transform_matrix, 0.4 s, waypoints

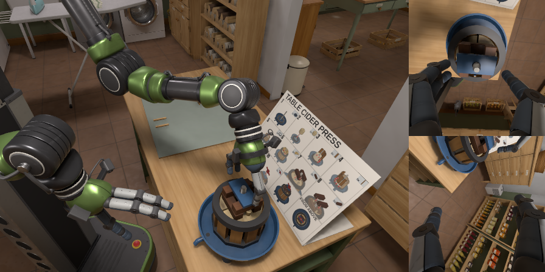R 458 -170 295, 76 10 -64, 63 9 77, 126, tips 0 -75 146, 12 74 147, -12 74 147. L 638 24 235, 0 0 -100, 61 -79 0, 92, tips 0 55 145, 12 -54 147, -12 -54 147. Base. Camera 639 -407 773, -18 72 -67, 97 25 1
right matrix: -0.134 0.633 0.762 0.458 0.991 0.085 0.104 -0.170 0.001 0.770 -0.639 0.295; gripper: 0.126; thumb: 0.000 -0.075 0.146; index: 0.012 0.074 0.147; middle: -0.012 0.074 0.147
left matrix: 0.794 0.607 0.001 0.638 0.607 -0.794 -0.004 0.024 -0.002 0.004 -1.000 0.235; gripper: 0.092; thumb: 0.000 0.055 0.145; index: 0.012 -0.054 0.147; middle: -0.012 -0.054 0.147
base: 0.000 0.000 0.000

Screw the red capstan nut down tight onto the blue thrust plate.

right matrix: -0.134 0.634 0.762 0.458 0.991 0.085 0.104 -0.171 0.001 0.769 -0.639 0.295
left matrix: 0.795 0.607 -0.001 0.639 0.607 -0.795 -0.003 0.024 -0.003 0.002 -1.000 0.238; gripper: 0.093
